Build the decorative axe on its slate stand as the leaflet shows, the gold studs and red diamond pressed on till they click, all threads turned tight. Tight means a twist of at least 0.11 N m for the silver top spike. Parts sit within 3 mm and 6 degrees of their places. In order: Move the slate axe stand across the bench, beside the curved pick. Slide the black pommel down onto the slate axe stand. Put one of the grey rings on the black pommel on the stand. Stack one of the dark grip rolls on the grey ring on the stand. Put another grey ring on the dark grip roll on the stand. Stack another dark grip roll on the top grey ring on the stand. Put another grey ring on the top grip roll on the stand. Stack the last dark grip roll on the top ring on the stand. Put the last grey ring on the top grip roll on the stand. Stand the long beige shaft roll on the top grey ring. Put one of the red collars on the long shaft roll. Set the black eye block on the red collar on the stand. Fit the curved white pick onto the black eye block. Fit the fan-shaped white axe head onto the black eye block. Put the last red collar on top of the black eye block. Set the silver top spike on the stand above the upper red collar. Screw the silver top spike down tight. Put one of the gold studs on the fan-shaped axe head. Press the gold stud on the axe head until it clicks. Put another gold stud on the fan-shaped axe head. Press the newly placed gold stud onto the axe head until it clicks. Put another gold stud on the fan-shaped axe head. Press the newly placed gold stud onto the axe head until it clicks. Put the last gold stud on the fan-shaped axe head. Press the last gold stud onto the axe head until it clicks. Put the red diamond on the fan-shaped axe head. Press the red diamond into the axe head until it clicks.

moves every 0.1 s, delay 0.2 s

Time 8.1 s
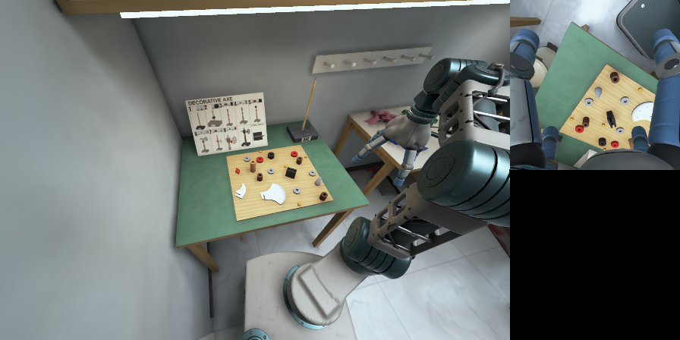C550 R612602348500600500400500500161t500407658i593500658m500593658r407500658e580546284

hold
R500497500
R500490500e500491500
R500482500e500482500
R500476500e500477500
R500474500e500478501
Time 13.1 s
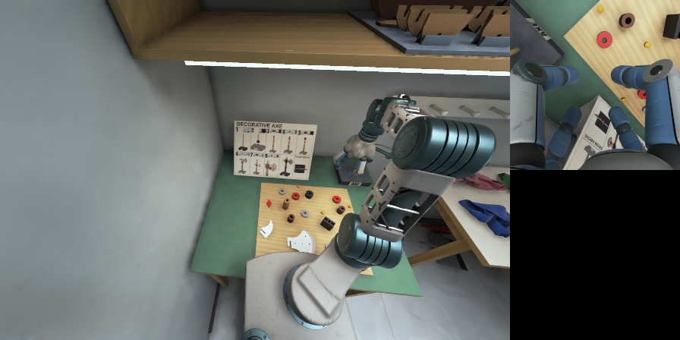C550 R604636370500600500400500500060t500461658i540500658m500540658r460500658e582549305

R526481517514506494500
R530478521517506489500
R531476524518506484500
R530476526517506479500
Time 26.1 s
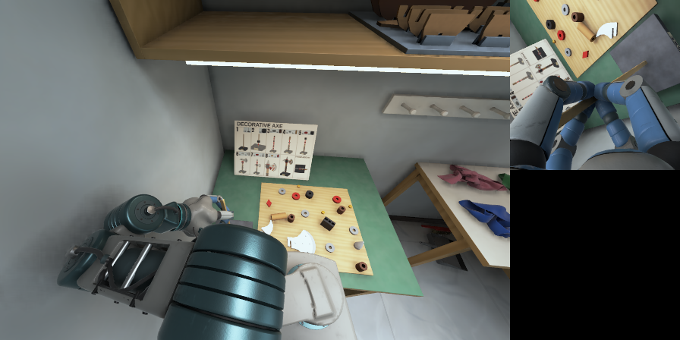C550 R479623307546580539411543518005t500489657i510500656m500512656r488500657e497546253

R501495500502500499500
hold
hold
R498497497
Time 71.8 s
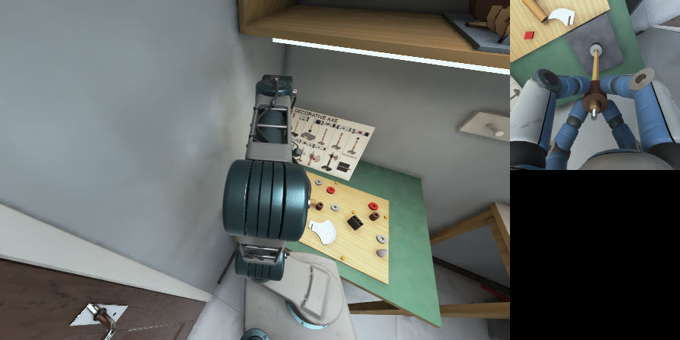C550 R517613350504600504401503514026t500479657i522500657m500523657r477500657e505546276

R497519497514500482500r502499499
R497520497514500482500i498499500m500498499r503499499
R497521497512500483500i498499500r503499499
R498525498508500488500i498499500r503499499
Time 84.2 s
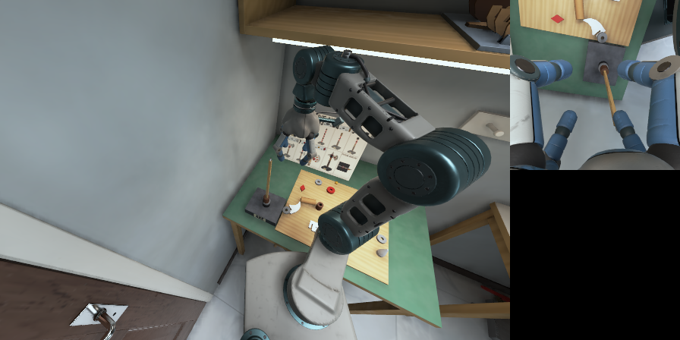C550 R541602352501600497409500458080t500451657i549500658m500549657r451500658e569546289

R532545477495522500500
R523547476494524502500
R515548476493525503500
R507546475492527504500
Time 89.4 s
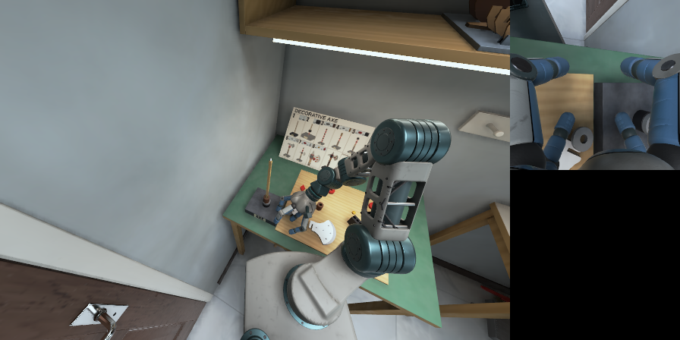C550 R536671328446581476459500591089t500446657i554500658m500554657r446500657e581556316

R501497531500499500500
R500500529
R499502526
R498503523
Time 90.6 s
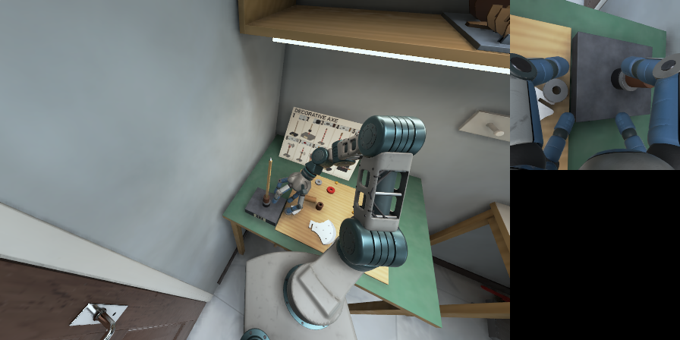C550 R535670349447581475457500590089t500446657i554500658m500554657r446500657e580561327

R500508501
R501510501
R501511501
R500509499
R498506497
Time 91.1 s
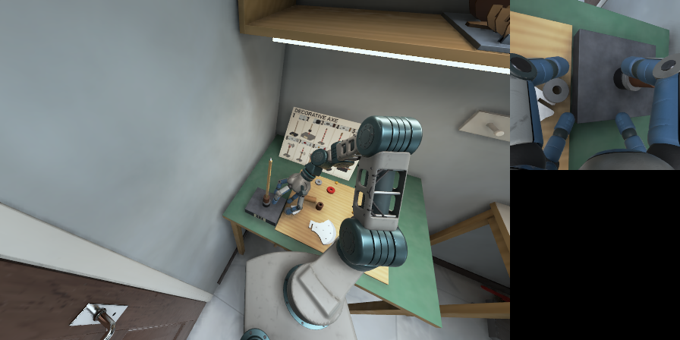C550 R536673349447581475457500590089t500446657i554500658m500554657r446500657e580563329

R497503493
R496501491
R496500491
R497500491
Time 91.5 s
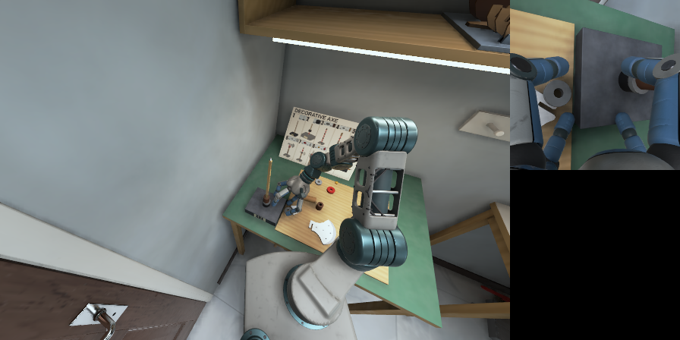C550 R535676347447581475457500590089t500446657i554500658m500554657r446500657e579564329

R498500490
R498500490
R498500490
R499501491
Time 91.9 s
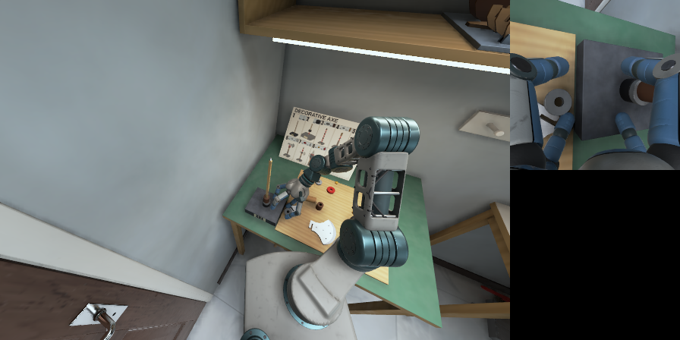C550 R534676343447581475457500590089t500446657i554500658m500554657r446500657e579562328

R501501490
R501500490
R501500490
R501501490
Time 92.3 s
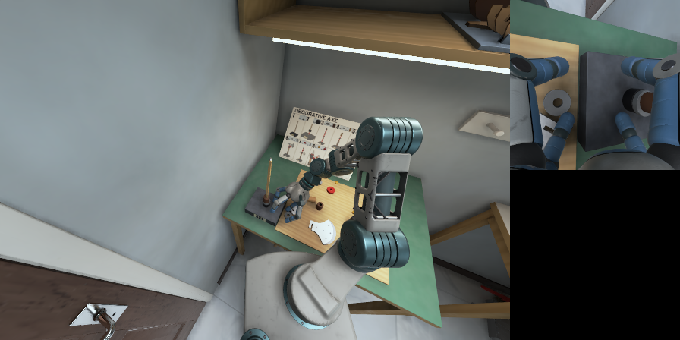C550 R533676339447581475457500590089t500446657i554500658m500554657r446500657e579561326

R501501490
R502500490
R502500492
R502500494
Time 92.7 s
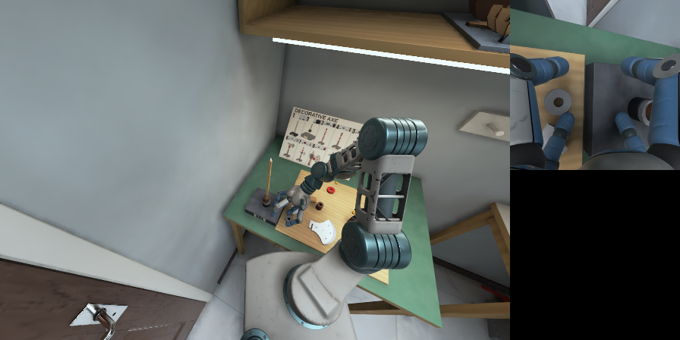C550 R534676335447581475457500590089t500446657i554500658m500554657r446500657e579560324

hold
R500500499
hold
hold
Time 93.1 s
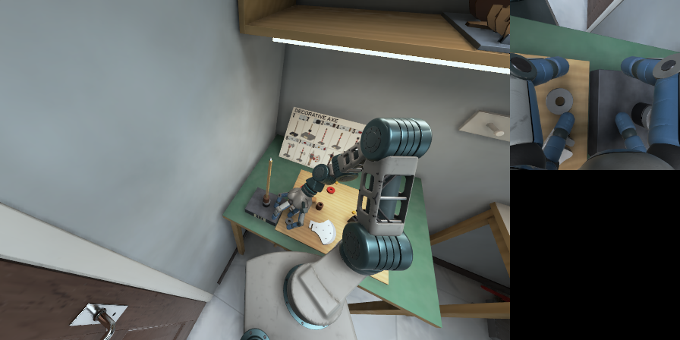C550 R534677333447581475457500590089t500446657i554500658m500554657r446500657e580560323

hold
R501495500
R502490501
R504483504501501498500
R506477509502502496500t500506500i494500500m500494500r506500500
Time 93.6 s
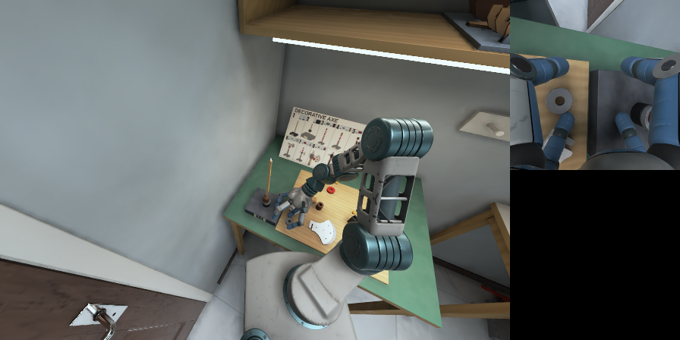C550 R535675333447581475457500590089t500446657i554500658m500554657r446500657e580559321

R508472520504504493500t500512500i488500500m500488500r512500500
R510472532506506489500t500512500i488500500m500488500r512500500
R511477542507507485500t500512500i488500500m500488500r512500500
R511484545508508482500t500502499i496500499m500497499r503500499
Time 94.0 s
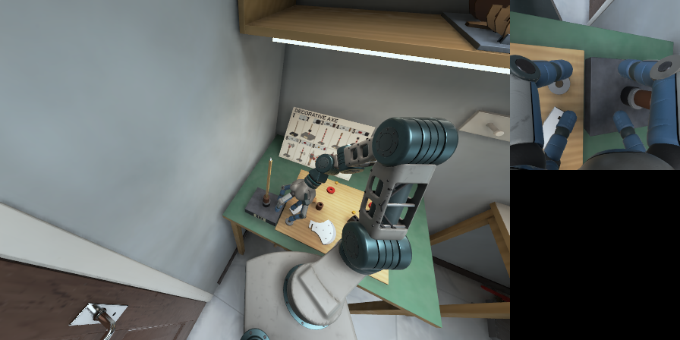C550 R538664341454587483463499593071t500456657i546500658m500545657r455500658e578552311

R509495533509507479500t500505499i492500498m500492498r508500498
R506506514508505479500t500501500i498500500m500499500r501500500
R503516487506502481500t500505499i494500499m500495499r506500499
R501522466504500484500t500502501i498500501m500499501r502500501e490497485
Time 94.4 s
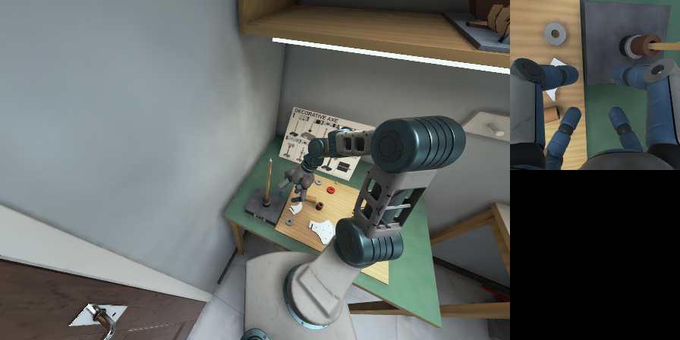C550 R543661354479598496471497596057t500462657i538500657m500538656r462500656e571549306

R500525454503499487500t500501500i497500500m500498500r503500500e494500484
R500524452501499491500t500500501i500500501m500500501r500500501e495503487
R499519460500499495500t500502499i496500499m500497499r504500499e495503489
R498513471500500497500t500499500i501500500m500501500r499500500e496502491
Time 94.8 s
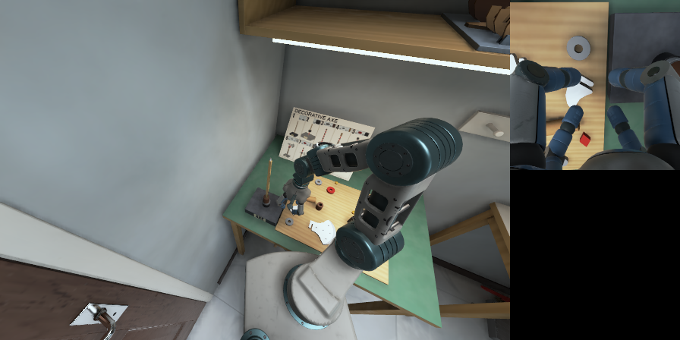C550 R543671338497600500470499596054t500463657i535500657m500536657r464500657e568549301

R499507485t500500501m500500501
R500503495t500499501m500501501r498500501
hold
hold
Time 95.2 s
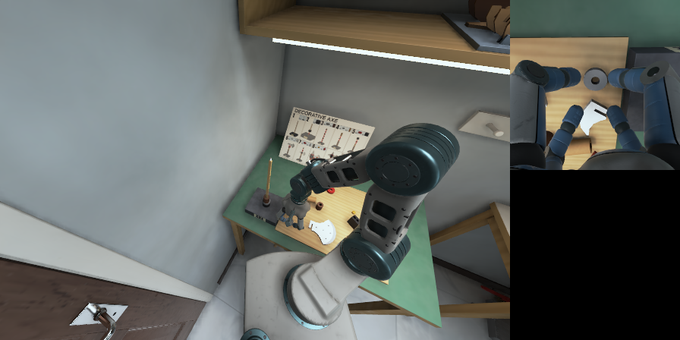C550 R543675330500600501470499596054t500463658i536500657m500536657r464500657e567549298

hold
hold
R499507500
R499514499e492508509
R499519499499499499500e490512510
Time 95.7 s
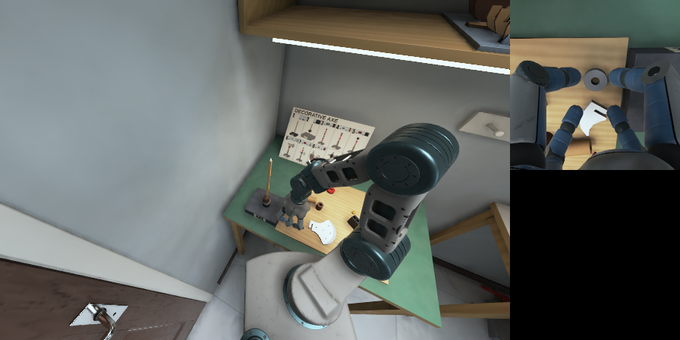C550 R543675331500600500470500596054t500463658i536500657m500536657r463500658e566550299

R500520500e491513509
R500516500
R500509500
R500504500
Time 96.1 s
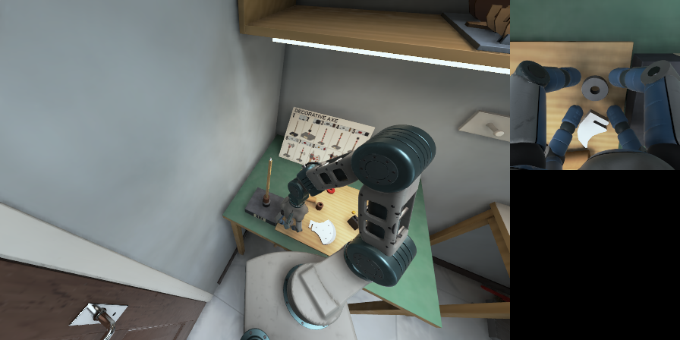C550 R543683330501600499470501595054t500463658i536500657m500536657r463500658e562555304

hold
hold
Rt500506500i495500501m500495501r506500500
Rt500512500i489500500m500489500r512500500
Rt500513500i489500500m500488500r512500500
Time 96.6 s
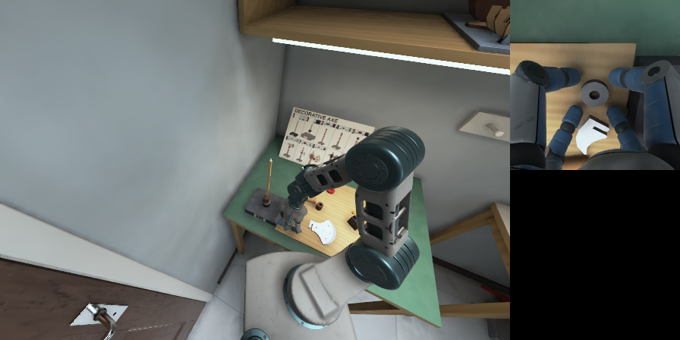C550 R543685330501600500470500595053t500464658i535500657m500536657r464500658e562555304

Rt500502499i497500499m500495499r504500499
Rt500505498i492500497m500491497r508500497
Rt500505498i492500497m500492497r508500497
R500501499
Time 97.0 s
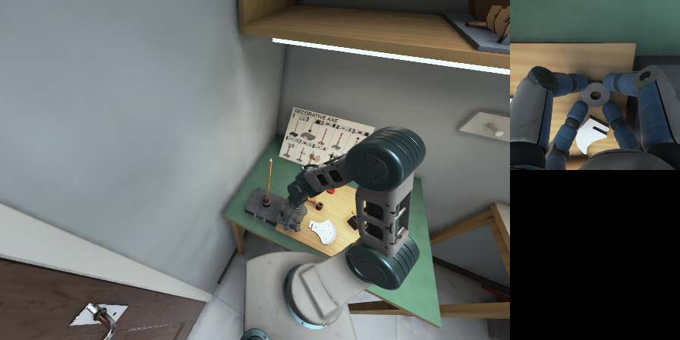C550 R543685330500600500470500595035t500474657i527500657m500527657r474500657e562555304

Rm500493498
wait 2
R500495500e505498492
R500487500e509496486
R502474501500498500500e515491479
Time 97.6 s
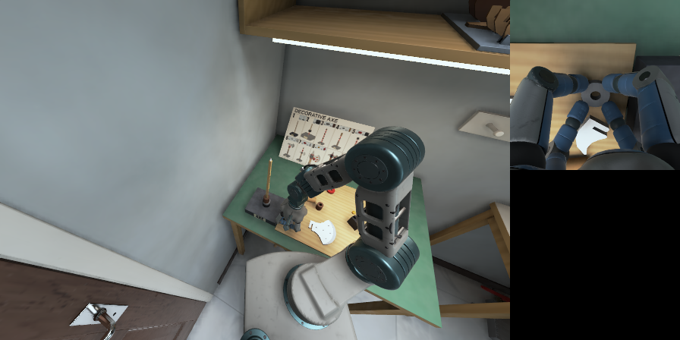C550 R543684330501600500470501595032t500475657i525500657m500526657r475500657e562555303

R504462503500494500500e521486472
R507450506500489500500
R508442508500485500500
R508438509499482500500
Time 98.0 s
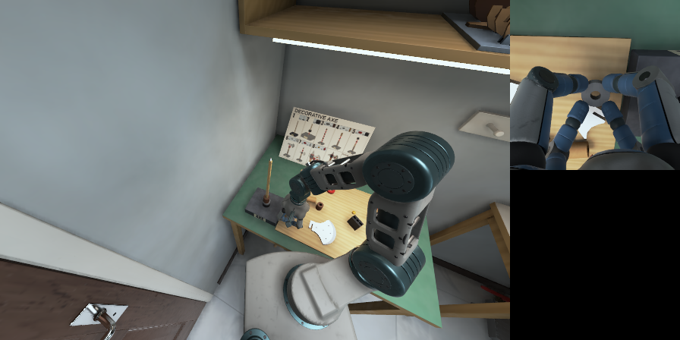C550 R544672331500600500464500593032t500475657i526500657m500526657r475500657e571550291

R508437508499481500500
R506435507499480500500
R503435506500479499500
R499435506500478499500
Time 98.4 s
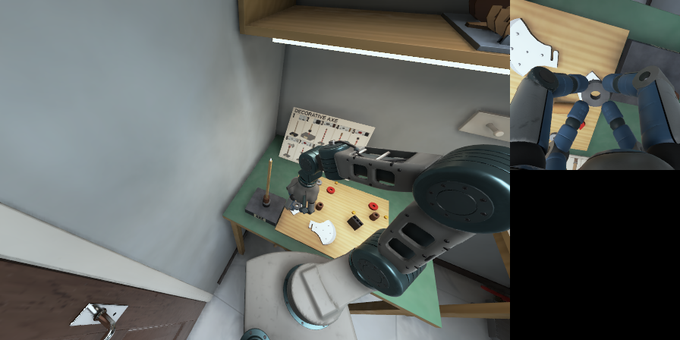C550 R547646334499600500442500581032t500475657i525500657m500526657r475500657e580546278

R495436505499478499500
R489437505499477499500
R482439506499477499500
R473444510499476500500
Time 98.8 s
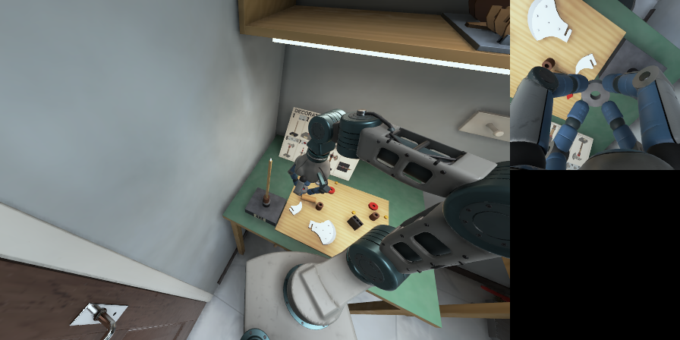C550 R546619337500600500419500559032t500475657i525500657m500526657r475500657e583546275

R466451514500477500500
R457464520500479500500
R452477523499482499500
R455493523499487499500
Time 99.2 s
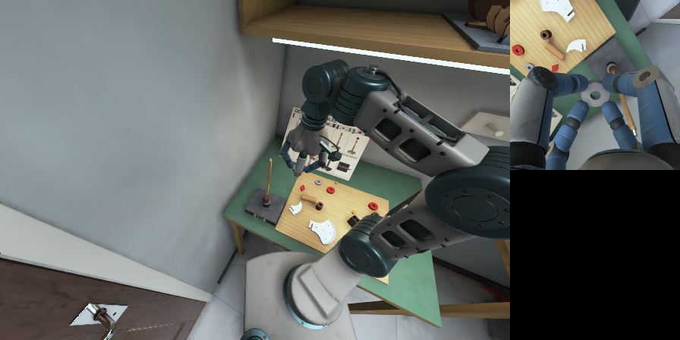C550 R535596341499600501404499529032t500475657i525500657m500526657r475500657e575546287

R464504519500493500500
R479509511501497500500
R491510505
R497507502
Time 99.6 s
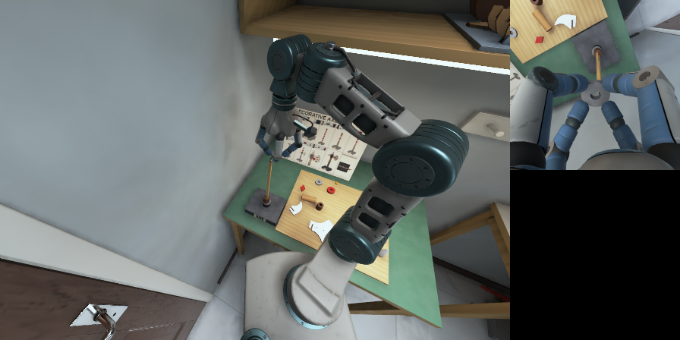C550 R518594350500600499401500514032t500475657i525500657m500526657r475500657e565547298

hold
R500500500500500501500
hold
hold
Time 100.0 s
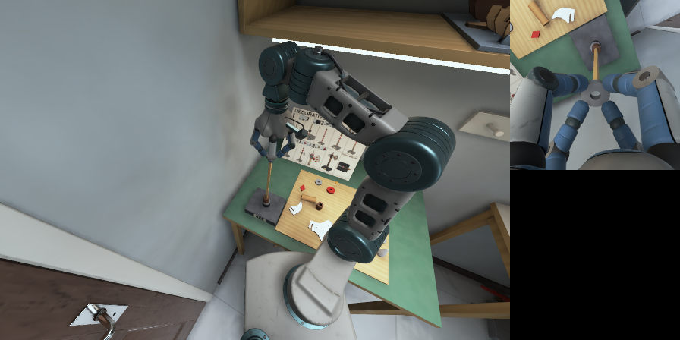C550 R517596351500600500401500514032t500475657i525500657m500526657r475500657e564547299

hold
R499502500t500503499i495501498m500495498r505501498
R499504500i496501499m500496499
R499507499500499500500t500502499i496501499r504501499
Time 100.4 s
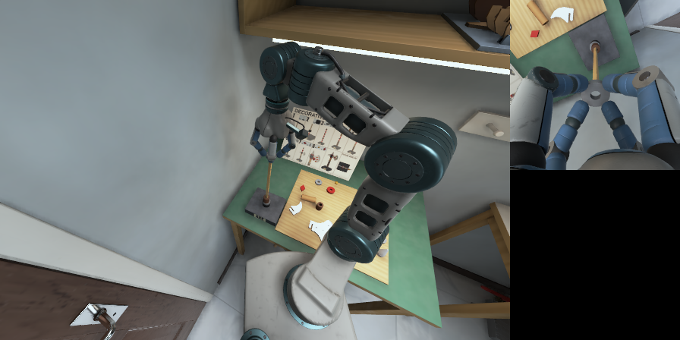C550 R517596351500600500401500514032t500475657i526500657m500526657r475500657e564547298

R500509499i497501499m500497499r503501499
R500511500i497501499r503501499
R500513500t500501500i497501499m500497499r503501499
R499518500i497501499r503501499
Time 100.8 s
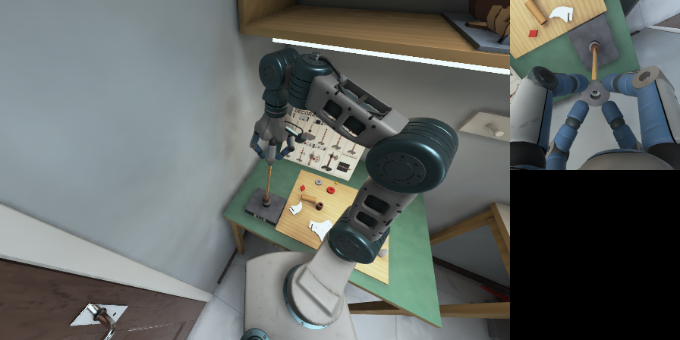C550 R517600350500600500401500513032t500475657i526500657m500526657r475500657e565547298

R500523500i497501499r503501499
R501527500502500501500i497501499
R501527499505500504500i497501499
R501524498510500508500r502501499
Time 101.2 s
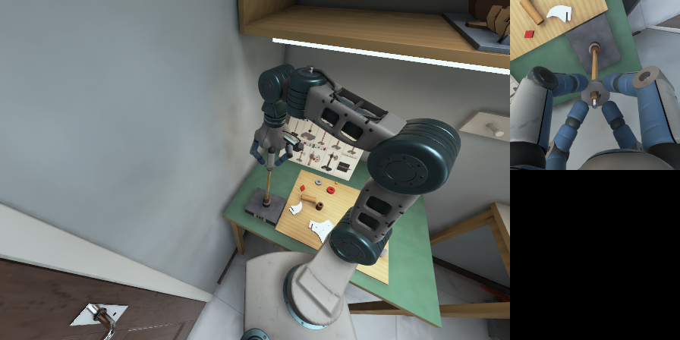C550 R517609350500600501401500513033t500475657i526500657m500526657r475500657e566547297

R502521498514500511500e524500469
R502519498517500513500e526499463
R502518497517500514500t500502499i497501499r501500500e526498463
R502520498516500513500i497501499
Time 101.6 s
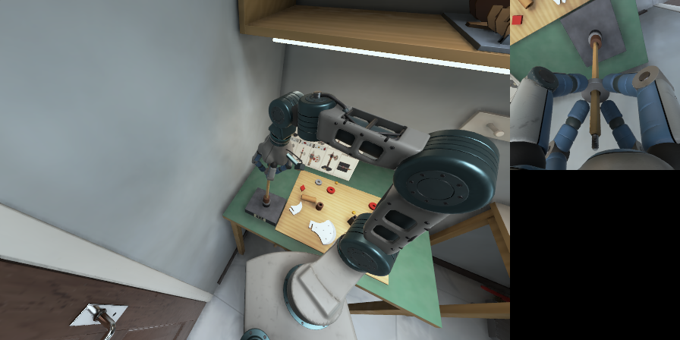C550 R517619350486597519402484511030t500475657i526500657m500524656r477500656e574547286

R502523499513500511500i497501499
R501527499508500507500i497501499
R500531500504500503500i497501499
R499534501
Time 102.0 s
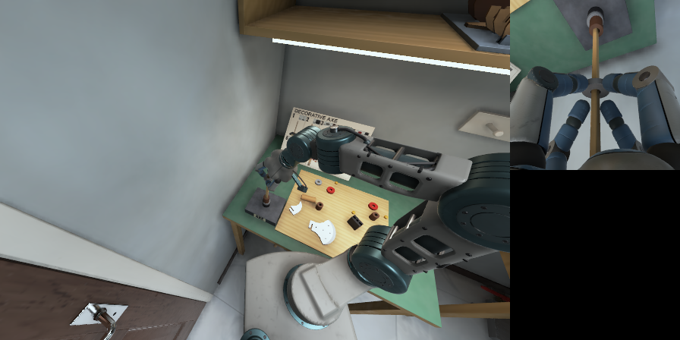C550 R517629350473589536405468507029t500475657i526500657m500523656r477500657e581546277

R499533501501500501500
R499534501
R500535501
R499534501
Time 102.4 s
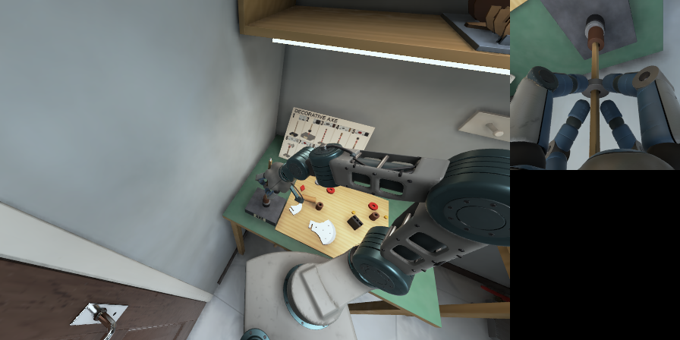C550 R517643350472588537406467506030t500475657i526500657m500523656r477500657e577547281

R499532501
R499528501
R500522501
R500515501i497501500
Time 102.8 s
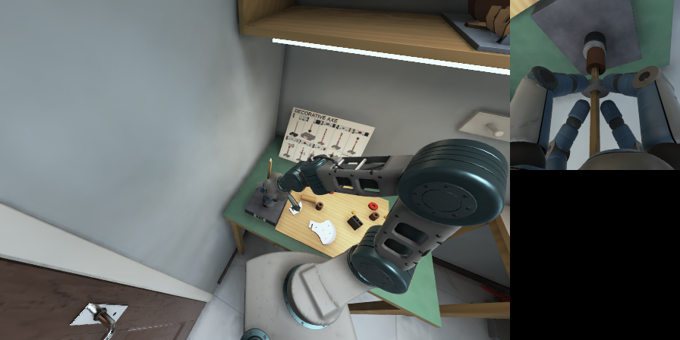C550 R517656350472588537406467506030t500475657i526500657m500523656r477500657e571548287

R499510501i498501500
Rt500501500i499500500
Rt500499500i501500499m500501500r499500500
Rt500496500i503500499m500504500r496500500
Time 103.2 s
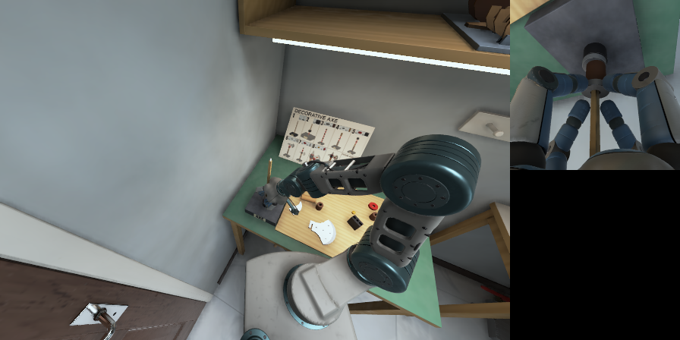C550 R517661350472588537406467506030t500475657i526500658m500523656r477500657e568549290

Rt500494500i505500500m500506500r494500500
Rt500489500i511500500m500511500r489500500
Ri509500501m500509501r490500501
Rt500495500i505500500m500507501
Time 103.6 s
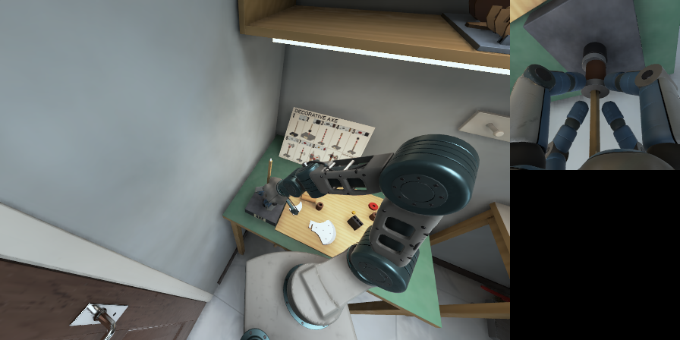C550 R517661350471588538406467506041t500469657i531500657m500529656r472500657e568549290

hold
Rr498500500
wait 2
R503494497
R505487494
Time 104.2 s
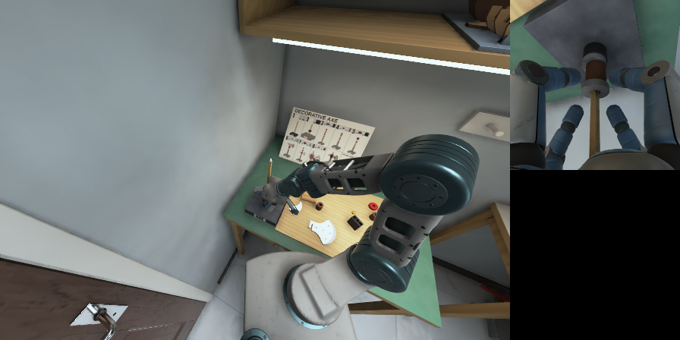C550 R517661350471588538406467506053t500464657i536500657m500536657r464500657e568549290

R509481488
R514479483499500500500
R519480480497500499500
R524484480494500497500t500504500i496500500m500497500r504500500
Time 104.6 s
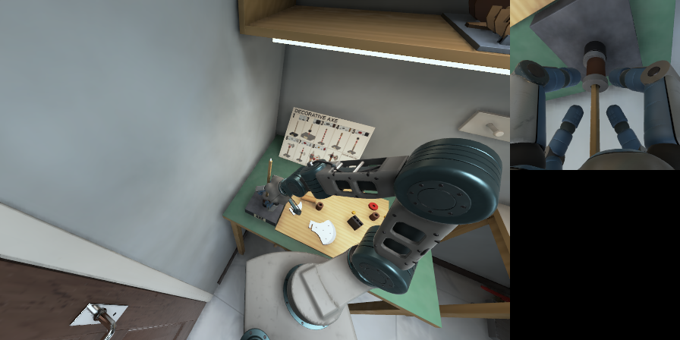C550 R520655346471588538406467506053t500464657i536500657m500536657r464500657e575547282

R531487486489500493500t500502500i496500499m500496499r504500499
R539490494484500489500t500503500i497500500m500497500r503500500
R546495502481500487500i497500499m500496499r503500499
R552502507482500486500i499500501m500500501r501500501
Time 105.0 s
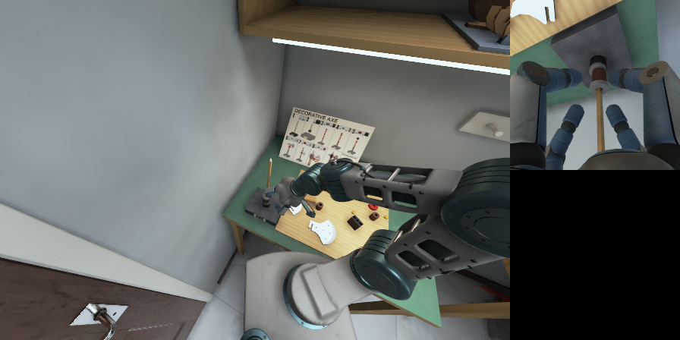C550 R531648339477593528404474510048t500466657i533500657m500533657r467500657e582546274

R555510510486499487500t500502499i497500499m500496499r503500499
R556517512491500488500t500499501i501500501m500501501r499500501
R554526513495501491500t500500501
R551532514498501493500t500500501i501500501e500509526
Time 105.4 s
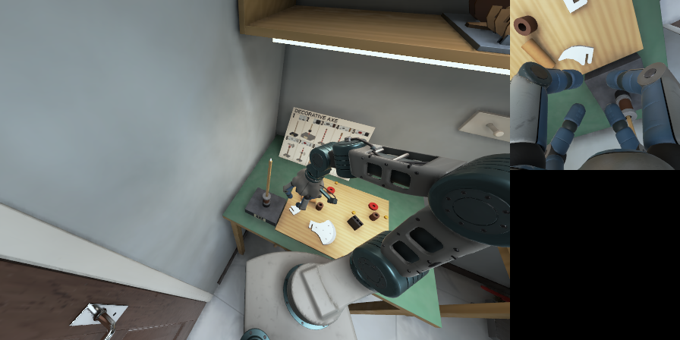C550 R553650341495600506401494513044t500468657i531500657m500531657r469500657e580547282

R546536514499503496500m500501500e503512527
R541535512499505499500
R532530509499506501500
R522522506499505502500
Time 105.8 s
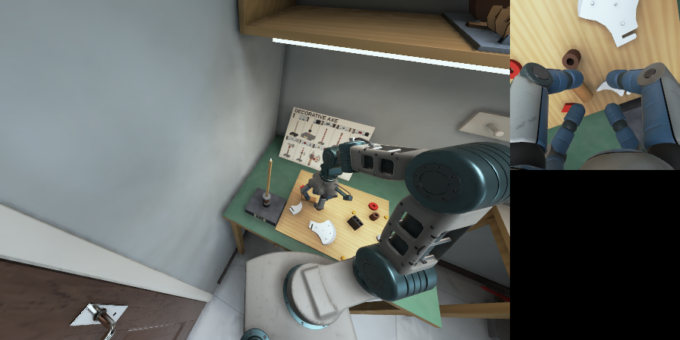C550 R574663346502600502401502516046t500468658i532500658m500532658r468500658e581551293

R511512502
R504504501500501500500
hold
hold
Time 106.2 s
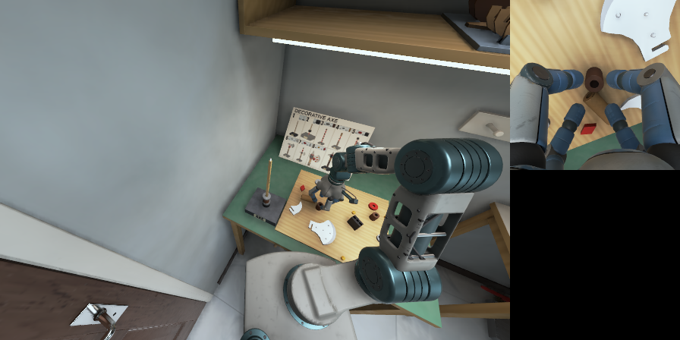C550 R581671348500600500402500521046t500468658i532500658m500532657r468500658e583554298

hold
R500508500
R499517500500501500500
R499523499
R499523500
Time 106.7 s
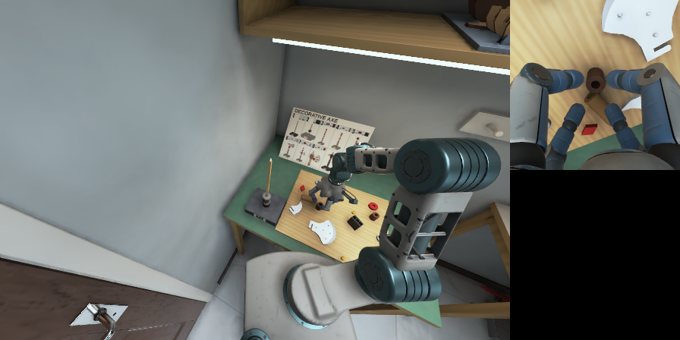C550 R581673348500600500402500522046t500468658i532500658m500532657r468500658e583555301

R500518500
R500511500
R500505500
hold
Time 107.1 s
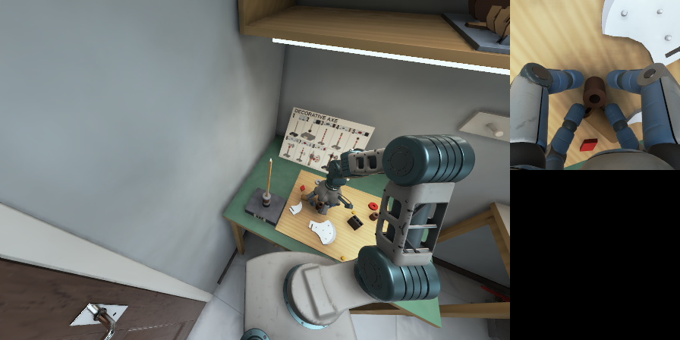C550 R581682348500600500403500522046t500468658i532500658m500532657r468500658e583558306

hold
Rt500507500i494500500m500494500r506500500
Rt500513500i488500500m500488500r512500500
Ri488500500m500488500r512500500
